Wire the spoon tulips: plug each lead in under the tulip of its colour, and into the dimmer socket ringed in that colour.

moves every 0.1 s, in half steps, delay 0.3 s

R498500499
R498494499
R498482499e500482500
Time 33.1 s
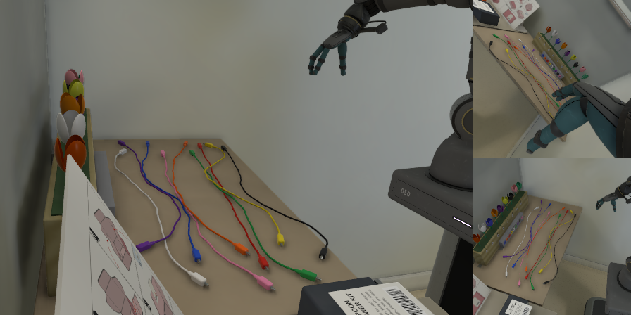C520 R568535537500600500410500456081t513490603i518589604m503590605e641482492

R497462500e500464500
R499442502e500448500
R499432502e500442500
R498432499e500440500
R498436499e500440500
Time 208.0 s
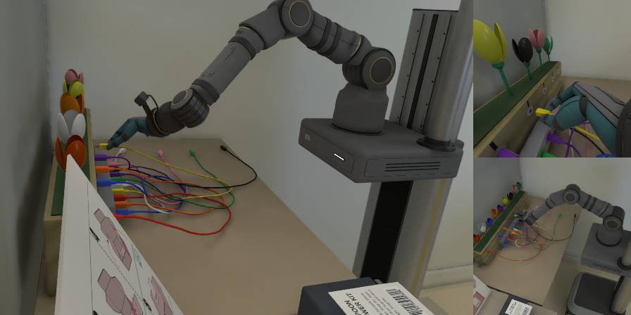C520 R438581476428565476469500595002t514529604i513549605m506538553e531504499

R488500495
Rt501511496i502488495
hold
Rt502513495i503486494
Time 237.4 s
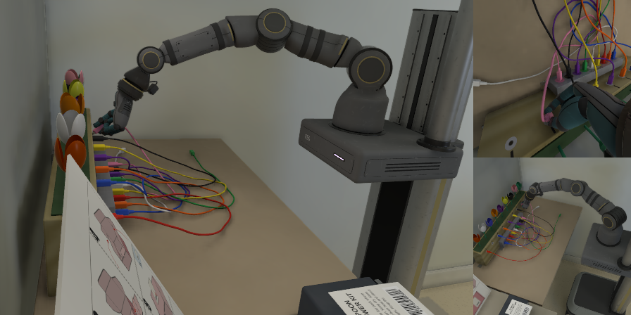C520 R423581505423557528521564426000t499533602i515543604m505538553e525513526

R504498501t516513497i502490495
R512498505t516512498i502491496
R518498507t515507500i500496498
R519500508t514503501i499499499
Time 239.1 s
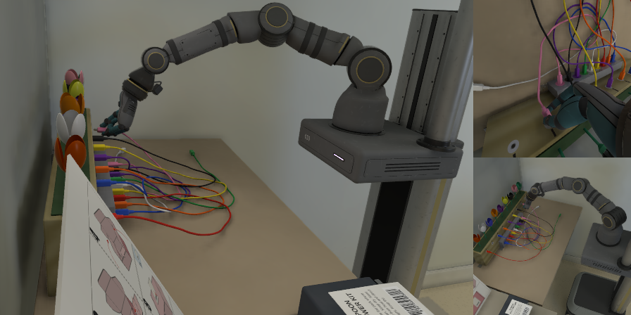C520 R426581506423557528521564426000t508530605i513549606m505537556e526509528

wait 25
R497500497502510494500
R495498496503518487500
R494498495506522484500
R493498496506522484500
R494498498506518487500
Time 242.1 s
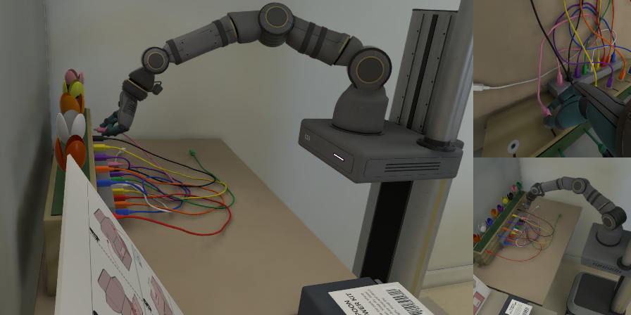C520 R426581506423557529520564426000t508530605i513549606m505537557e526509528

R497498497505516488500
R497498497
R495498496
R491498498
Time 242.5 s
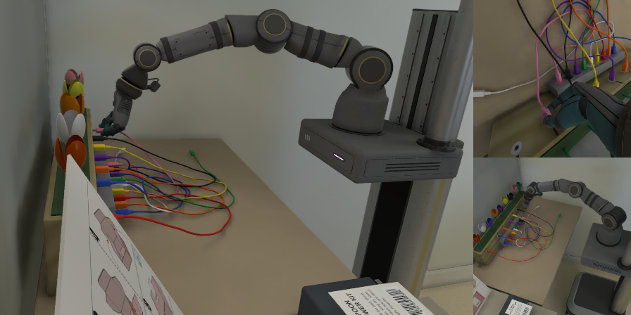C520 R425581506432562538518565426000t508530605i513549606m505537557e524514522

R491500498
R490498497
R490498497
R490498497
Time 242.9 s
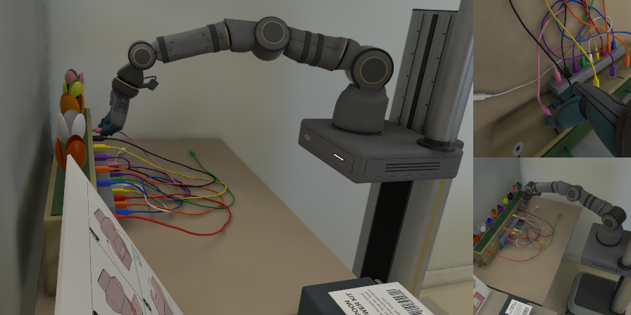C520 R425581506436564542516565426000t508530605i513549606m505537557e524518519

hold
Ri501492498
R497500500t502509497i502491497
Rt501510497i502490497m500500499
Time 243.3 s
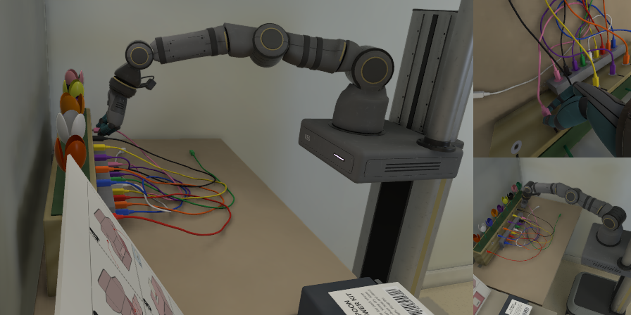C520 R423581505436564542516565426001t508530605i513549606m505537557e523522517

Rt501511497i502489496
Rt501512496m500500498
Rt500514496i501488496
R494500501t499520493i502483493m500501498
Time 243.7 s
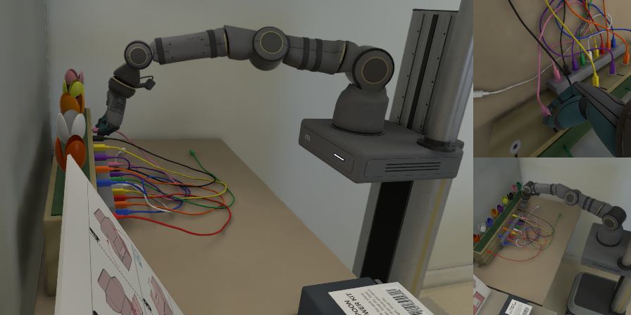C520 R423581505436564542516565426001t509529605i514548606m505537556e523523516

R493500499t499523491i503480491
Ri503480490e500548474
R494500498i503480490m500500499e502542478
hold
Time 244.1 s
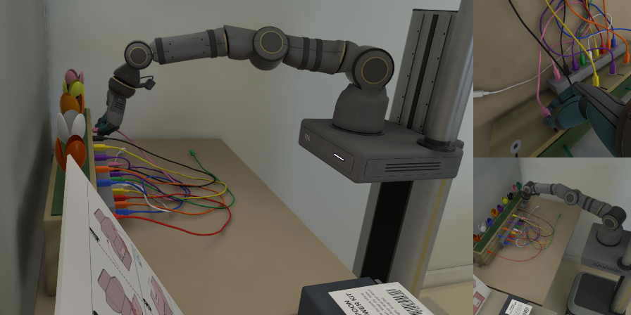C520 R423581505436564542516565426000t507530605i514547606m506537555e523523516

hold
hold
hold
hold
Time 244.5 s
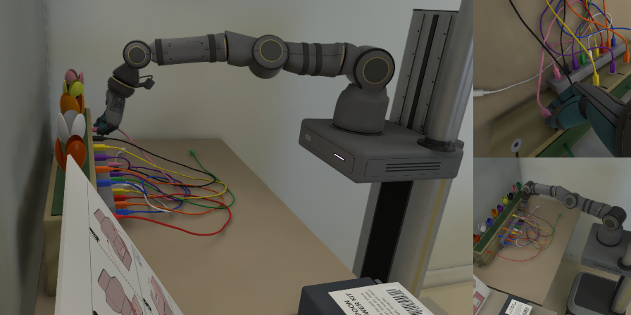C520 R423581505436564542516565426000t505531604i514546605m506538553e523529513

R498500499t501517494i502485494e497472513
R503500500t500507498i500494498
R509502502t500499500i499500500
R512502505500498500500t499498500i497501500
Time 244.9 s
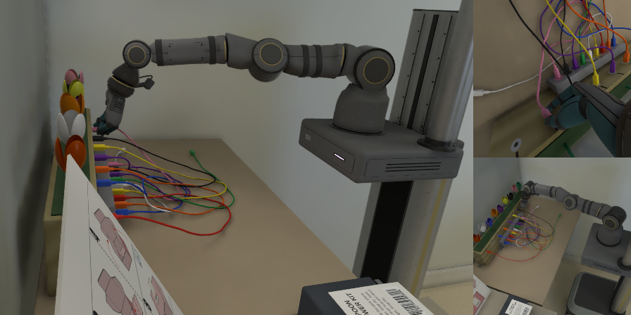C520 R422581505436564542516565426000t505531604i515546605m506538553e523530512

R513502506499490504500t499498500i499501500
R516502508495480509500t499498499i499502499
R521502509494470513500t501495500i499504499m500500501
R522502511492466516500t505495500i499506499m500499504
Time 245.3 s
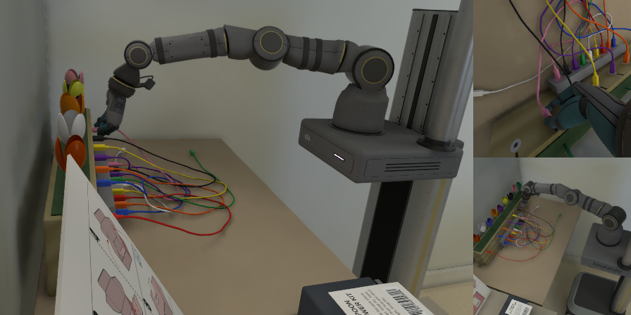C520 R423581505435564542516565426002t506529605i515548606m506538553e523522516

R519502508494470516500t506497500i499504500m500500505
R515500504494476513500t506500500i499502500m500500505
R509500502i499500500m500500505
Rm500500502
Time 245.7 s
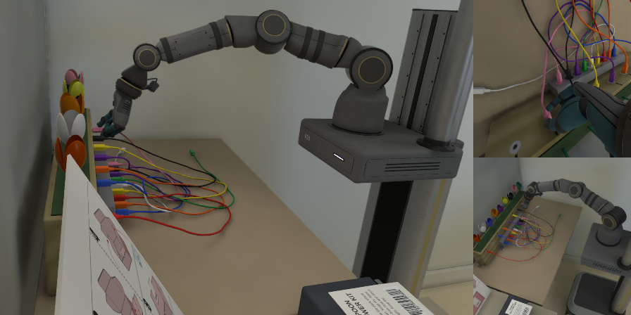C520 R425581506428561533521565427007t506525604i514552605m506537554e525512524

R502498501499496502500m500500502
Rt501500500m500500502
hold
hold
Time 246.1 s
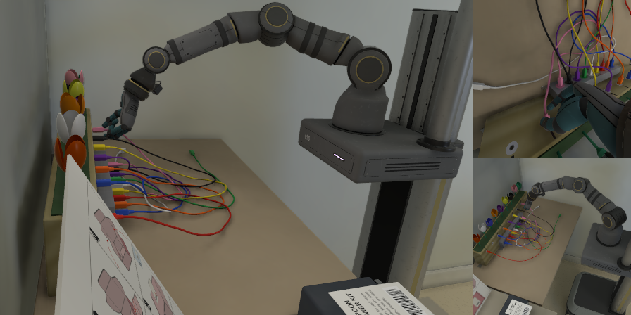C520 R427581506421557524525564428008t512525604i513554605m506537560e526509530

R502500504t501502500i500498500
R503500505t500504500i500496500
Rt500504500
R502500504t500504500i500496500
Rt500504500i500496500
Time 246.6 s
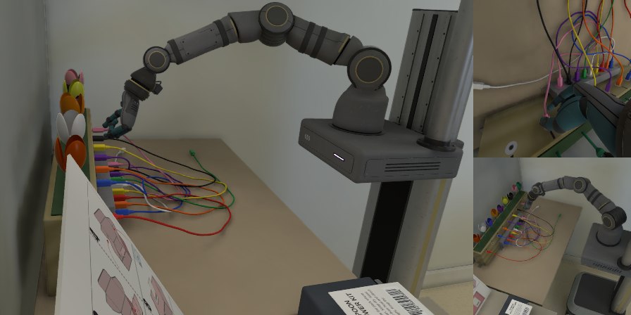C520 R427581506421557523526564428008t513525604i513554605m506537562e527509530

R499500502t500504500i500496500
Rt500504500i501495500
Rt500504500i501495500
Rt500502499i500498499
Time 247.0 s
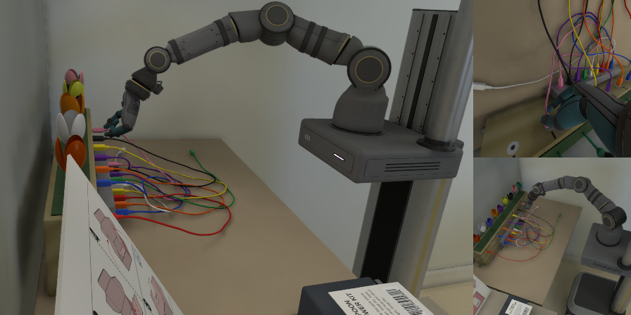C520 R427581507421557523526564428001t513529604i513549605m506537562e527508531

Rt500508497i501492497m500500499
Rt501512496i502488495m500500497
Rt501513496i502487496
Rm500500497
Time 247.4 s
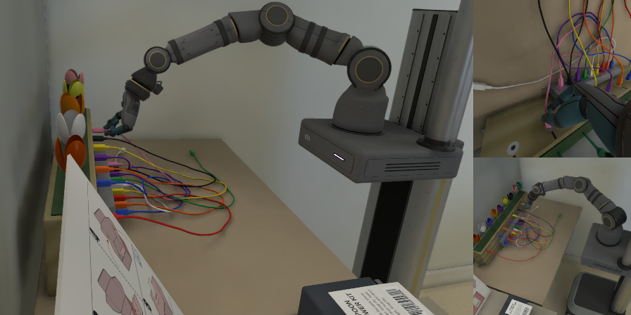C520 R427582507421557523526564428000t513531605i514547606m506537562e527509531

Rm500500497
R498500499t501514495i502486494
R496498499t501517494i503483493m500500497
R491498498t502518493
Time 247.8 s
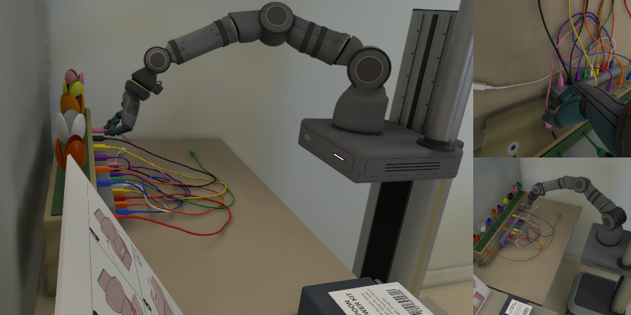C520 R427582507421557523526564428000t513532605i514546606m506537559e527509531

R487498497m500500498
R485498496i503482492m500500498
R484498494
R484498494
R485498496m500501498
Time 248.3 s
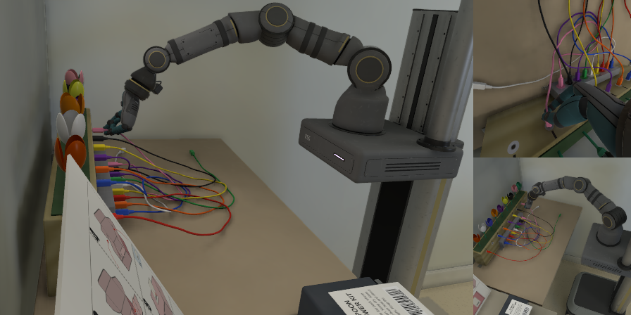C520 R427581507421557523526564428000t513533604i515546606m506537555e526509530

hold
hold
hold
hold
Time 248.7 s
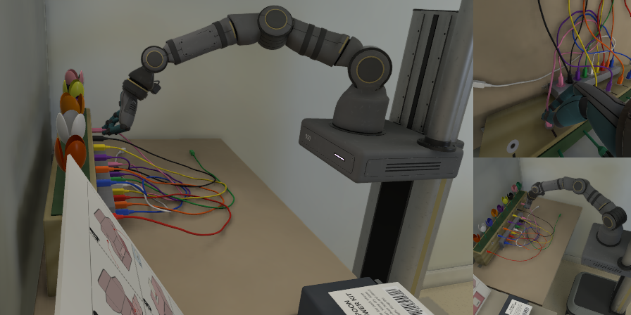C520 R426582507422558523526564428000t514533604i514545606m506537554e526511530

R484498497
R483498496
hold
R483496496
R481496498500502503500
hold
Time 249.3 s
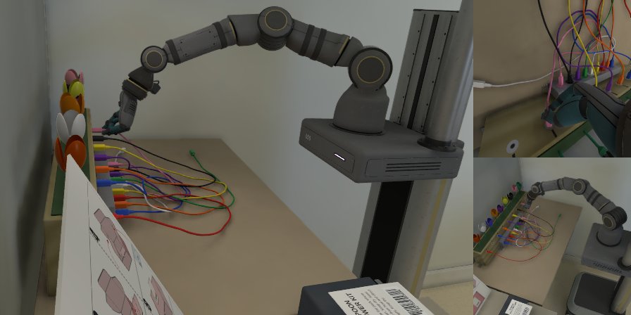C520 R426582507422558523526564428000t515533604i514545606m506538552e526511529

hold
R483498496500500503500
Ri503483493
R488496498t499510496i502489495m500500502
R496498502t498499499i500501499m500498506
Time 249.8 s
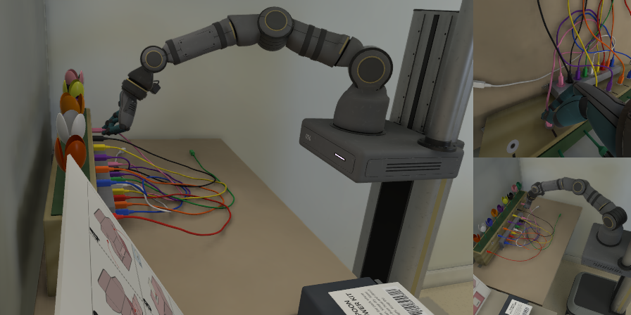C520 R426582507422558524526564428000t515533604i514545606m506538552e525512529

R502498504t497491500i498509499m500500507
R507496504t497490500i498510499m500499508
R515486497500502500500t497489501i498510500m500500502
R524474486500508497500t499495500i499507500m500500502
R532458477498520493500i500502500m499500502
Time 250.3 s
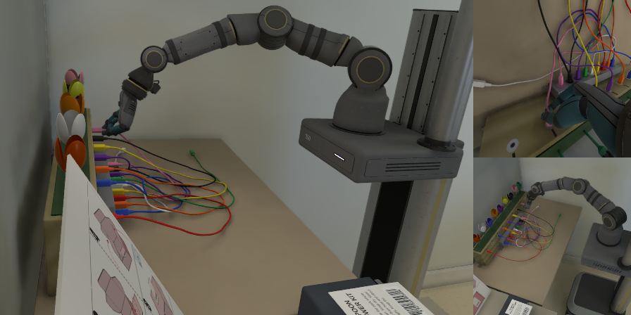C520 R426581507421557523526564428000t515532604i514548605m506537557e526511529

R537452471496536486500t500501500i500499500m499500502
R538454479489550478500
R536462491484560472500
R532472505480564468500
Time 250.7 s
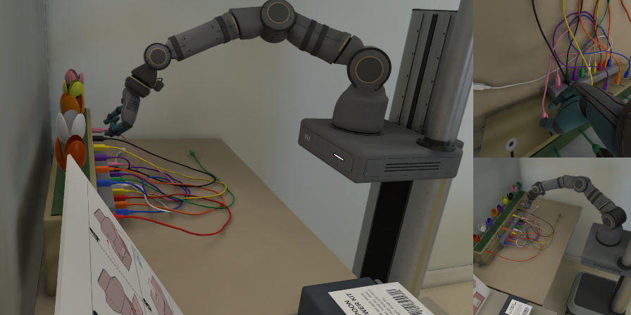C520 R428578506423558526524564427012t512523604i512557605m506537561e527505529

R527480514475566467500
R524484517475566467500
R523486522474566466500
R523486522474566466500
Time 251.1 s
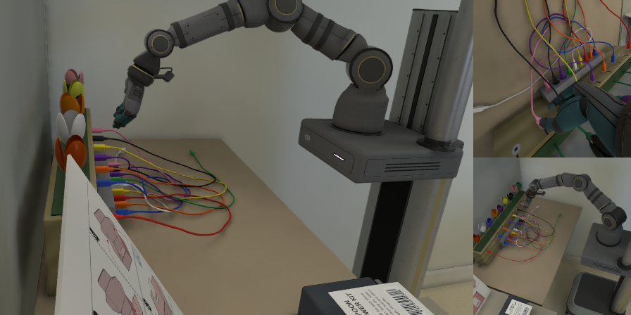C520 R434573504440569541510557418010t512524605i513556605m505537562e529500524

R525486523474566466500
R524488525474566466500
R524488525474566466500
R524488525474566466500
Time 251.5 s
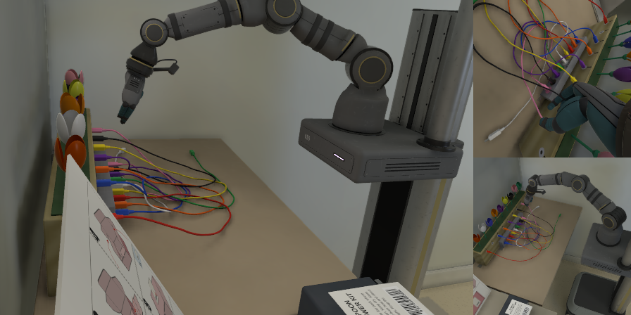C520 R439571507468582547489546412010t512524605i513556605m505537562e529501523

R524490527473566467500
R526492529473566470500
R527492527472568474500
R527494527471570479500
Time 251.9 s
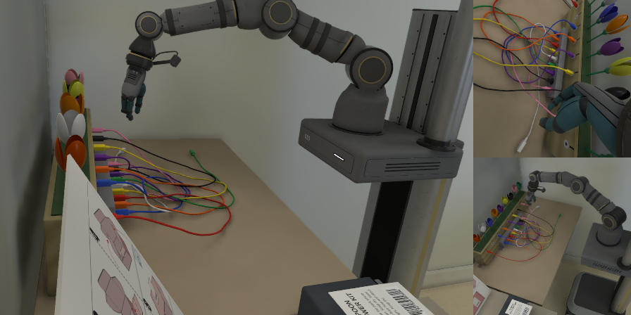C520 R444570510499592540466537414010t512524605i513556605m505537562e527505524

R527496524473572483500
R528500526473574488500
R527500524475574495500
R529502524477576499500
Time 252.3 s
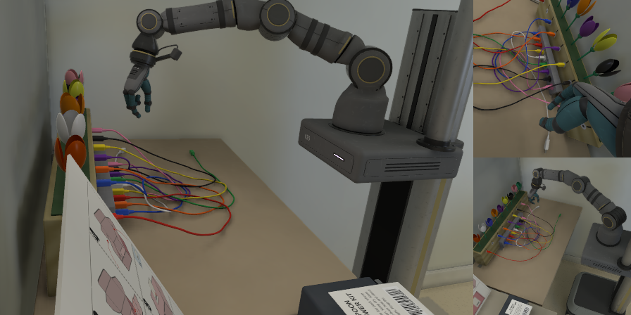C520 R448569514523595523443532425010t512524605i513556605m505537562e527505528

R531502523477576502500
R531504523479576503500
R531504523479576503500
R531506523479576503500
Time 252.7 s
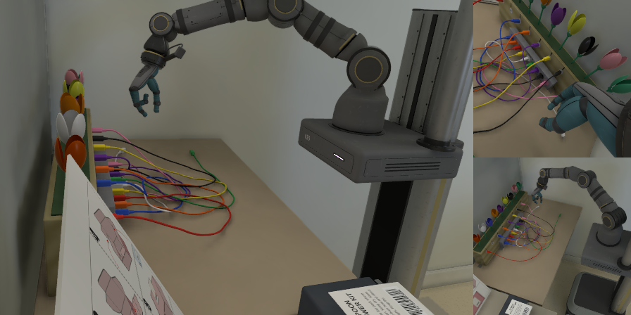C520 R452569516532595499419526447010t512524605i513556605m505537562e533496533

R532506521479576503500
R532506521481576505500
R533506519482576506500
R533508519482576509500
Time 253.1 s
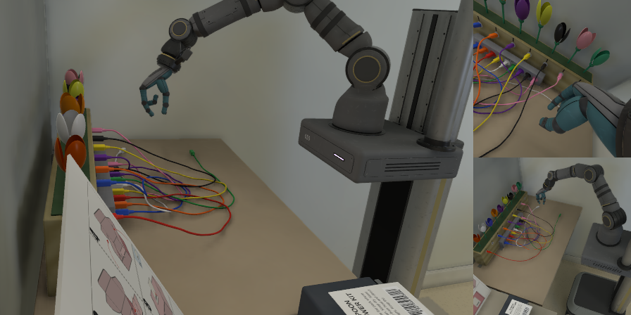C520 R457569519525594477404521480010t512524605i513556605m505537562e540487536

R533510519484576510500
R533512517487576513500
R533514517490576512500
R533516514493576515500
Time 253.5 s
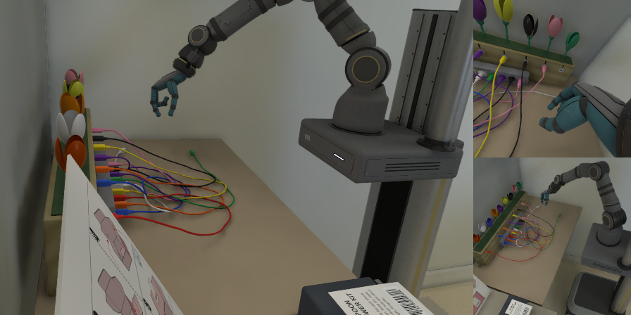C520 R461570521510591460403518517010t512524605i513556605m505537562e547480535

R533516514496576515500
R533516514496576515500
R533514514497576516500
R533516514496578517500
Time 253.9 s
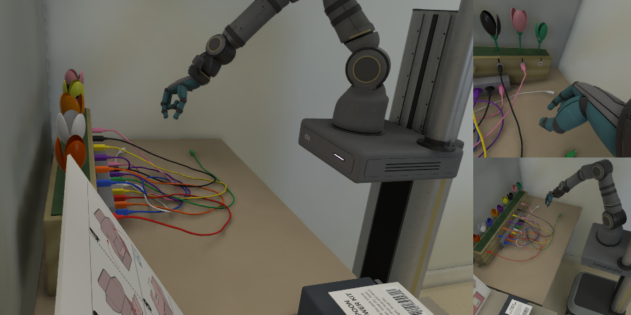C520 R465572523487588455416514552010t512524605i513556605m505537562e552475531

R533516514497578516500
R531518513497578516500
R532520511500578516500
R531522510501578514500
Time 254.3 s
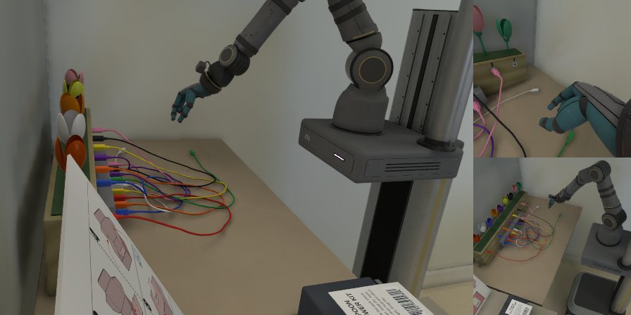C520 R469574525463585463442510581010t512524605i513556605m505537562e554473522

R529524508503578515500
R526524509504578514500
R525528507505578512500
R523528506507578511500
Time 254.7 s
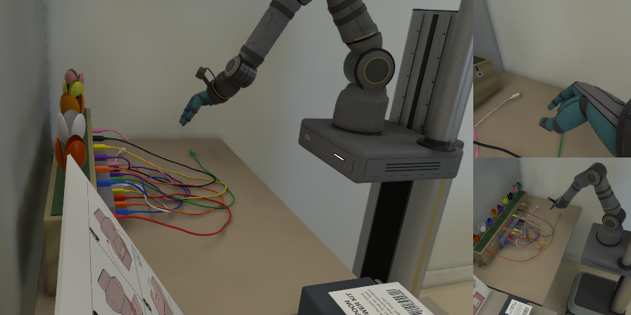C520 R473577528444581481477507597010t512524605i513556605m505537562e551474516

R522530505508578512500
R520532504510578510500
R519532505510578510500
R516534506511578509500
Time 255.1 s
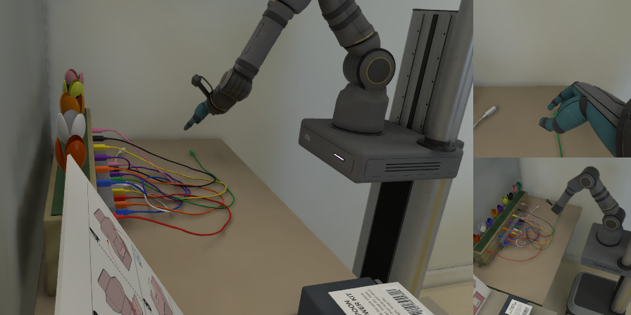C520 R477580530436576507517505598010t512524605i513556605m505537562e545480511

R516538506511578509500
R515544504512578507500
R513552503511576506500
R510554503510568503500
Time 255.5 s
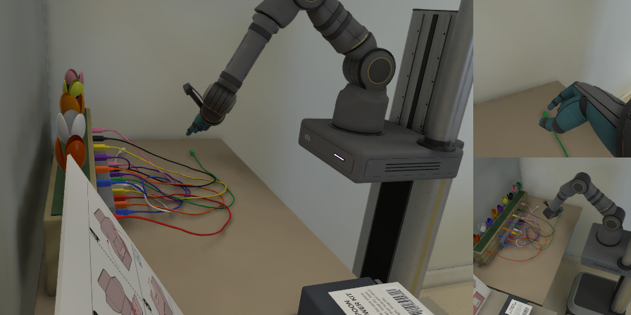C520 R480585532441572536554502584010t512524605i513556605m505537562e537489507

R509552502509558502500
R507540501507544504500
R504528501506530502500
R503516500503518503500
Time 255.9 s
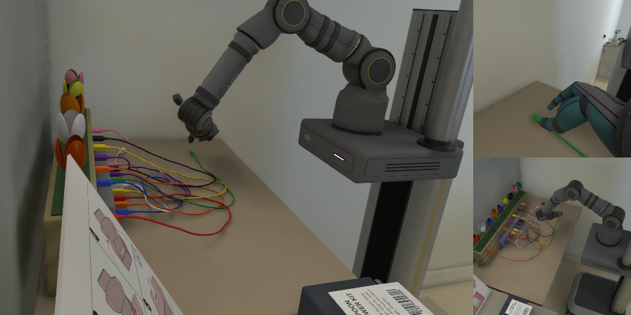C520 R482592533458567561582500557010t512524605i513556605m505537562e529503505

hold
hold
hold
hold
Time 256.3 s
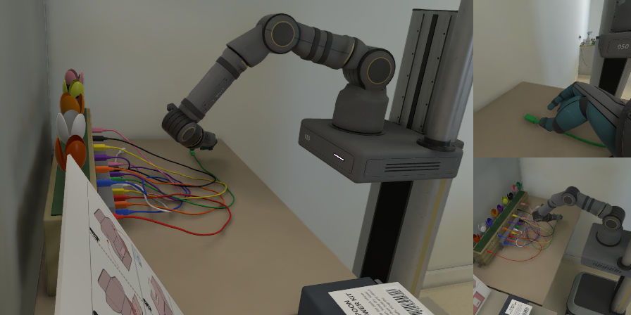C520 R483597533470564571592500539010t512524605i513556605m505537562e526514505

R491502514500504500500
R484508529500506500500
R476520545498510499500
R474532551498512499500
R478534539
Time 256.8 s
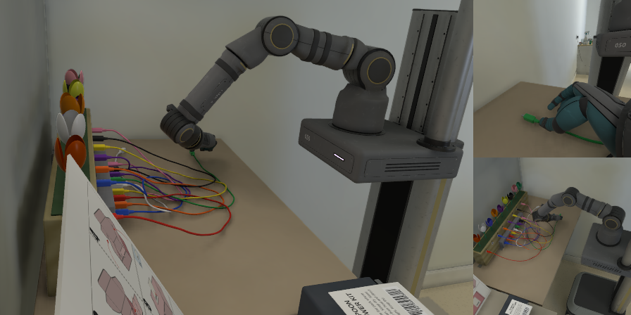C520 R483598533471564571593500537010t512524605i513556605m505537562e526515505

R487528525500506500500
R494518511
hold
hold
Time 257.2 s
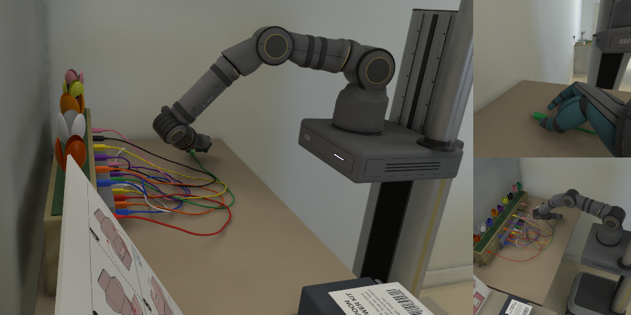C520 R480601540476565572595500532010t512524605i513556605m505537562e524521509

hold
hold
Rt499505500i500496500
hold
hold
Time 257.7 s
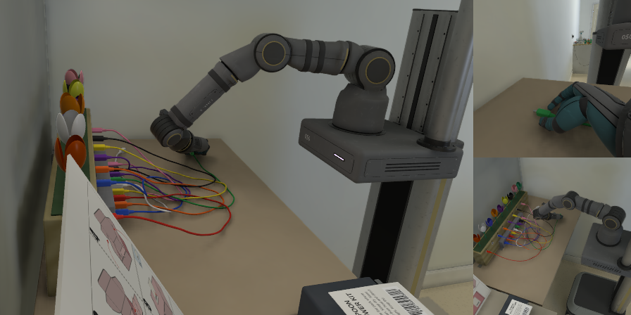C520 R479603541476564573595500531010t513524605i513556605m505537562e524524509

Rt499505500i500495500
Rt499505500
Rt499505500i501495500
Rt499504499
Rt500512495i502489496m500500498
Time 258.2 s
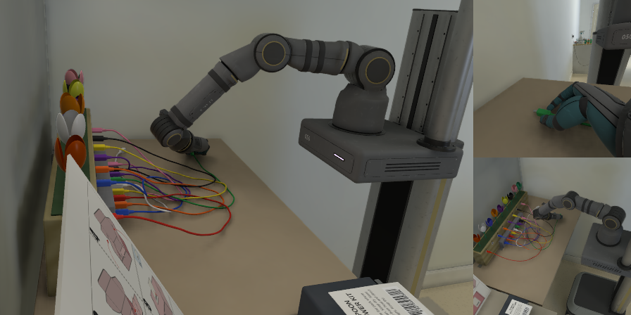C520 R479603541476564573595500531004t514528605i513552605m505537562e524524509

Rt501519492i503481492m501500497
Rt501522490i503479490
R500490500500498500500t501519492i503482492m500500497
R497474500500494500500t501520491i503480491m500500497
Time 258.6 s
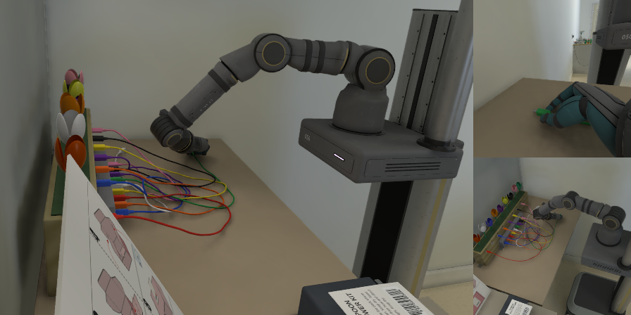C520 R479603541476564573595500531001t514530605i513550606m505537562e524524509

R493450499500484500500t501514495i500486494
R488428498500468500500t503508497i498491496m500500497
R475414493500452500500
R456406487500436500500t505508497m500500498
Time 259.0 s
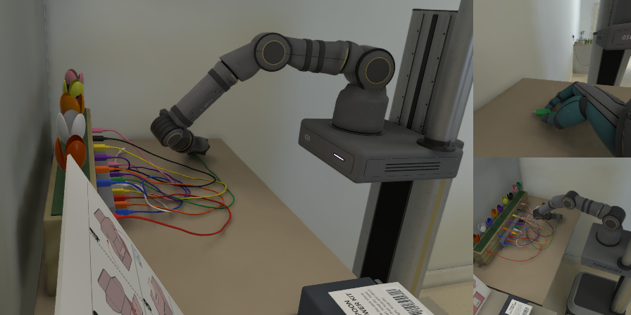C520 R479603541476564573595500532000t512532604i517549606m505537558e524523509

R436410481500428500500m500500498
R418416477500422500500
R405426474500420500500t501510497i501492497m500501498
R396436472500420500500
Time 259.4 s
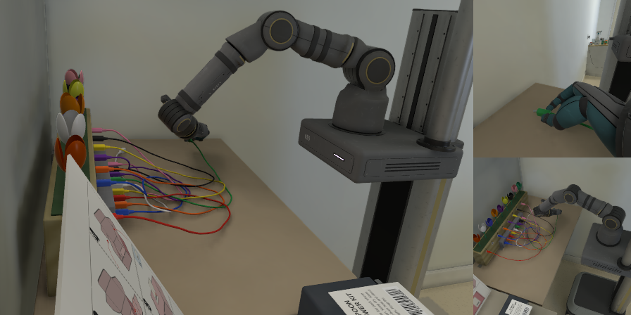C520 R476591540462564566586500550000t514530604i514550605m505537555e527509508

R389448471500420500500t500511497i501491497
R385460470500418500500t500513496i502488496
R380472469500418500500t500514495i502486495
R378484469500418500500t501516494i503484494
